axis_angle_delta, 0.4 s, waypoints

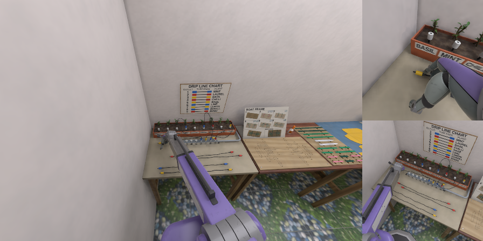R 751 167 28, -11 44 -89, 97 -16 -21, 50, tips 15 0 122, 15 95 121, 6 36 87, -8 31 78, -18 32 70. Base. Camera 39 152 893, 74 -17 -64, -23 -97 0

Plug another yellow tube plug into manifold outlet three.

position: 1.8 0.0 0.4; rotation: -0.16 -0.99 0.00 5.8; gripper: 4.4; thumb: 0.0 0.4 -0.1; index: 0.0 -0.5 -0.1; middle: 0.0 0.0 0.0; ring: 0.0 0.0 -0.1; little: 0.0 0.0 0.0
base: 0.0 0.0 0.0
